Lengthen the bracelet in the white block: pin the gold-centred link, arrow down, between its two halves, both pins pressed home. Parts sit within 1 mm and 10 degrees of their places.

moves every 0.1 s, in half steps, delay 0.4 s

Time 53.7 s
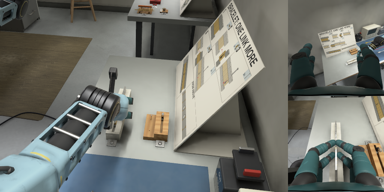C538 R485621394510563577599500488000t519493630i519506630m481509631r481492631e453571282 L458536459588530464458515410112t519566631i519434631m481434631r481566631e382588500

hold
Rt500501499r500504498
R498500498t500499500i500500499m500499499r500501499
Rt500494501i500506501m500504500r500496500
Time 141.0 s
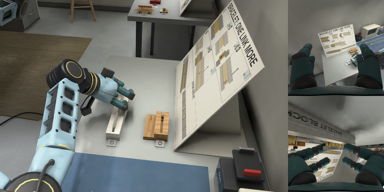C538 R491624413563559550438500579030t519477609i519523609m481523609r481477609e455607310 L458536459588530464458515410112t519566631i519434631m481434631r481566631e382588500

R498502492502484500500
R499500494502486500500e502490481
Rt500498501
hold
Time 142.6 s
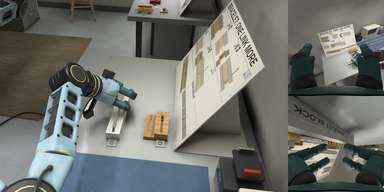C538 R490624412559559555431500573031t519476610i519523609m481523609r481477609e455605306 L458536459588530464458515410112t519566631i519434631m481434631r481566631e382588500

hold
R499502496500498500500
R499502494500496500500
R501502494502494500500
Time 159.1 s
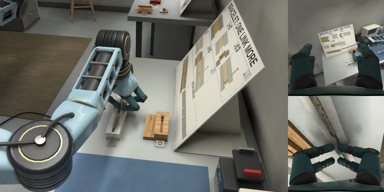C538 R490628403510598518414500551005t518489609i519510609m481510609r481490609e461588321 L458536459588530464458515410112t519566631i519434631m481434631r481566631e382588500

hold
Rt500505500i500495500m500495500r500505500
hold
Rt500505500i500495500
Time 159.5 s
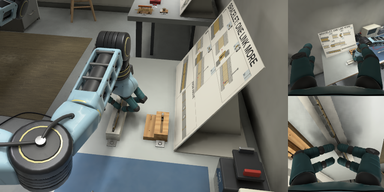C538 R490629403510598518414500551005t518489609i519510609m481510609r481490609e461588321 L458536459588530464458515410112t519566631i519434631m481434631r481566631e382588500

Rt500501499i500499499m500499499r500501499
Rt500502499i500497498m500497498r500503498
R498500498
hold
R498502498
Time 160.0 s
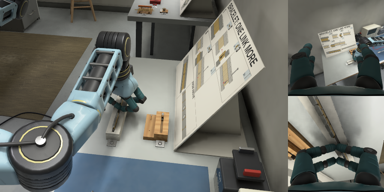C538 R490629403510598518414500551000t518494609i519507609m481507609r481493609e461588321 L458536459588530464458515410112t519566631i519434631m481434631r481566631e382588500

hold
R498502498
hold
R500502498t500502499i500497498m500496498r500504498
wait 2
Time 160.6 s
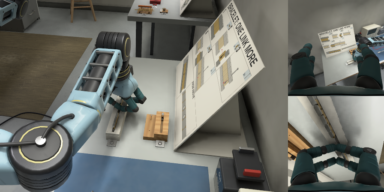C538 R490629403510598518414500551000t519495608i519506608m481506609r481494609e461588321 L458536459588530464458515410112t519566631i519434631m481434631r481566631e382588500

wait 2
R498500498
R498498498
R498494498
R500490498
R500484498t500501499i500498499m500497498r500503498
R498482498502500498500m500498498r500502498
R496480499502494498500
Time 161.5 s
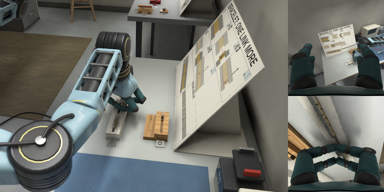C538 R490629403510598518414500551000t519495608i519506608m481506609r481494609e461588321 L458536459588530464458515410112t519566631i519434631m481434631r481566631e382588500

R497478503503488497500
R494480510504476499500
R491482516506466499500
R488488521504458499500
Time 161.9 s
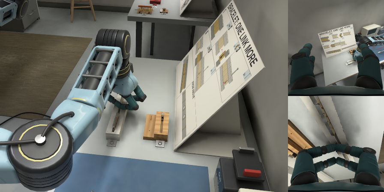C538 R490627403511598518414500551000t519495608i519506608m481506609r481494609e461588321 L458536459588530464458515410112t519566631i519434631m481434631r481566631e382588500

R487492524504454499500
R486496522502454500500
R488500519502458500500
R492504512500468500500
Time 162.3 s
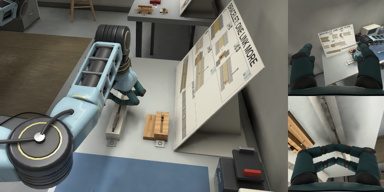C538 R489624405509597521408500540000t519495608i519506608m481506609r481494609e461587321 L458536459588530464458515410112t519566631i519434631m481434631r481566631e382588500

R493506506498480500500m500497498r500503498
R496508501
R496506499498496498500t500501500m500498499r500502499
R498504498
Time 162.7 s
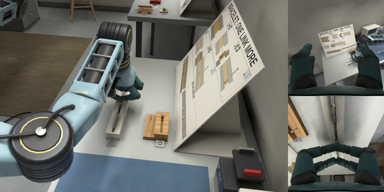C538 R488624408504597524401499517000t519495608i519506608m481506609r481494609e461586324 L458536459588530464458515410112t519566631i519434631m481434631r481566631e382588500

hold
Rm500497499r500503499
hold
hold
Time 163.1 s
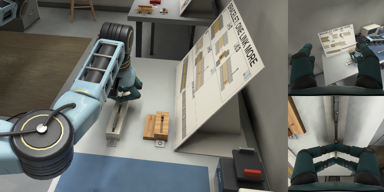C538 R487625409502597523401500511000t519495609i519506609m481506609r481494609e461586325 L458536459588530464458515410112t519566631i519434631m481434631r481566631e382588500

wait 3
Ri500499499m500498499r500502499
Rt500500499i500501500m500500499r500500499
Rt500498500i500502500m500502500r500498500
Rt500495500i500505500m500505500r500495500
Rt500492501i500507500m500507500r500493500
hold
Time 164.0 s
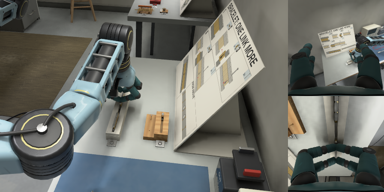C538 R487625409502597523401500511000t519495609i519506609m481506610r481494610e461586326 L458536459588530464458515410112t519566631i519434631m481434631r481566631e382588500

hold
Rt500498500
Ri500501500
hold
